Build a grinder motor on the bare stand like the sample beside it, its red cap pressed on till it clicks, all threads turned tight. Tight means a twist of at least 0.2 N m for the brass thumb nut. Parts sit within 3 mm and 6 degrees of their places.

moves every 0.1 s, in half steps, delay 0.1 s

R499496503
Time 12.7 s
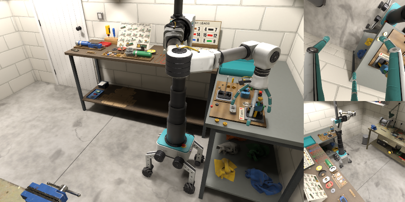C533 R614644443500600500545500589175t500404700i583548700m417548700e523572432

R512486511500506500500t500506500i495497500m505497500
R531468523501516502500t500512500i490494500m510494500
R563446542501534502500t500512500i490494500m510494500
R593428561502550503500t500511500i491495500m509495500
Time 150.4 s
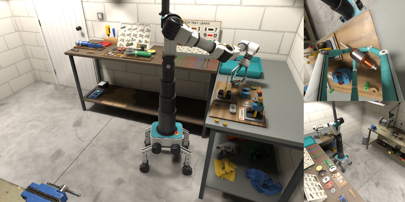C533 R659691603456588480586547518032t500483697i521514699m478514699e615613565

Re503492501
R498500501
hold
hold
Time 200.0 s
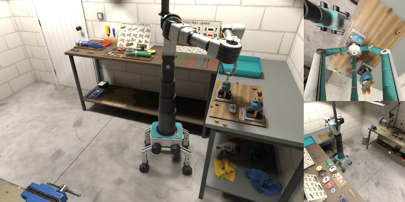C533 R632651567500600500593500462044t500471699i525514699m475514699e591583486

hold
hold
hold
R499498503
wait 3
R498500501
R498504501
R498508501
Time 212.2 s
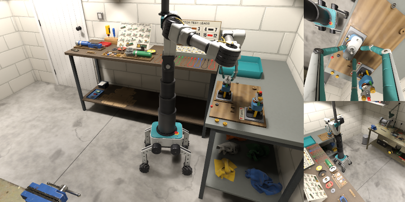C533 R635657566500600500593500462055t500461699i528516699m473516699e590585486

Rt500501500
Rt500501500m498501500
Rt500501500i501501500
R498496504
R501488504t500505500i495497500m505497500
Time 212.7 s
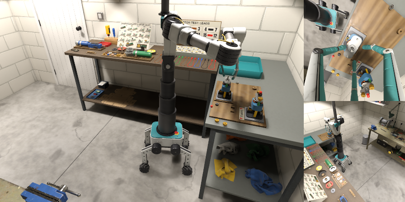C533 R635656566500600500593500462063t500461699i533519699m467519699e590585486

R503472508t500511500i490494500m510494500
R516466525t500512500i490494500m510494500e521478515
R538470551t500503499i496498499m504498499
R561502579t500507499i491495498m509495498
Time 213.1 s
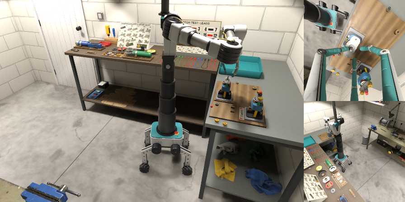C533 R637651569500600500593500462040t500473699i523513699m477513699e594582489

R578544602t500501500i499500500m501500500
R585582612t500505499i495497499m505497499
R587604615t500499501i503502501m497501501
R589610614i502501501m498501501
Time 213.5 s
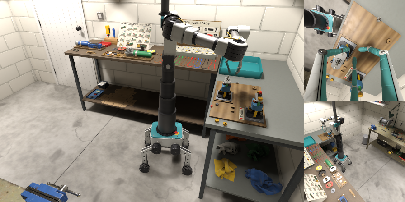C533 R651662586499600500593501462032t500476698i519511698m481511698e608589507

R589614614e555556624
R588614612
R589614611
R580602601
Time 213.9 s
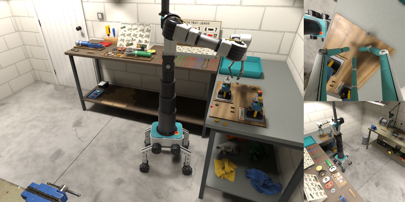C533 R666681606498600499593501462037t500475700i521512700m479512699e617598530

R565582582
R543552555
R521526529
hold
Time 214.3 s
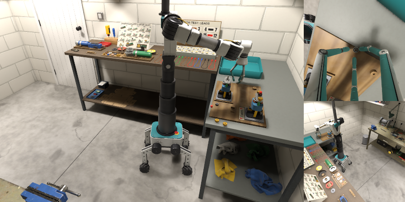C533 R675693617499600499593501462037t500475700i521512700m479512699e619603547

hold
hold
hold
R497512502t500503500i497498500m502499500
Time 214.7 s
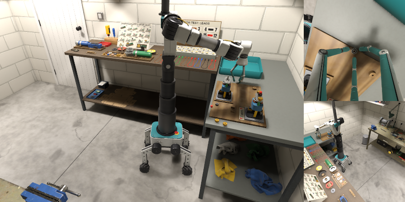C533 R676693617500600500593500462037t500475700i521512700m479512699e619604546

R497522502t500509500i493496500m507496500
R497522502t500512500i489494500m510494500
Rt500511500i490494500m510494500
Rt500507498i491495497m509495497
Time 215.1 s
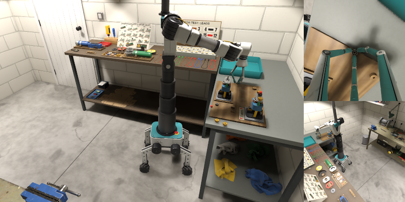C533 R675696617500600500593500462018t500485700i513508700m486508700e618605547

Rt500517493i478488490m522488490
Rt500527487i466480481m534480481
Rt500528487i464480480m536479480
Rt500526489m536478480
